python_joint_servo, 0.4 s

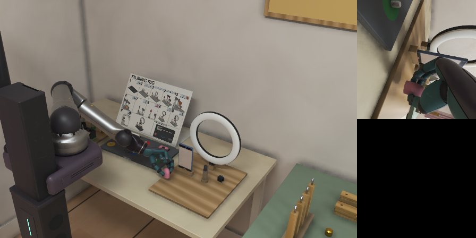R joints -53 95 -53 123 17 -11 27, 392 -210 797, -26 -77 -59, 95 -32 0, 20, tips 15 29 124, 23 65 125, 6 65 125, -10 42 56, -22 41 51. Torso joints 703. Base. Camera -679 -1016 1781, 72 50 -47, 58 -81 2
arm.servo_j([-0.931, 1.653, -0.931, 2.152, 0.302, -0.195, 0.473])
arm.gripper.move(0.020)
arm.move_thumb(0.015, 0.029, 0.124)
arm.move_index(0.023, 0.065, 0.125)
arm.move_middle(0.006, 0.065, 0.125)
arm.move_ring(-0.010, 0.042, 0.056)
arm.move_little(-0.022, 0.041, 0.051)
torso.move(0.703)
base.move(0.000, 0.000, 0.000)

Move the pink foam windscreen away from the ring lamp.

arm.servo_j([-0.862, 1.716, -0.909, 2.144, 0.296, -0.268, 0.508])
arm.gripper.move(0.006)
arm.move_thumb(0.016, 0.043, 0.120)
arm.move_index(0.022, 0.058, 0.123)
arm.move_middle(0.006, 0.059, 0.123)
arm.move_little(-0.021, 0.041, 0.051)
